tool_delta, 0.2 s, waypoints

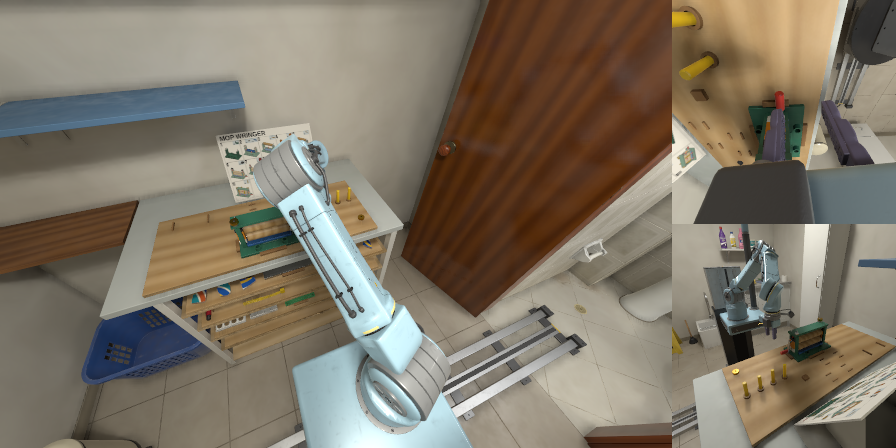R -72 546 636, 0 100 -1, 52 -1 -85, 38. Base. Camera 1545, 0 72 70, 100 0 0

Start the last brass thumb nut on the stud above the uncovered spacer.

R542508512500500471500 B500500500
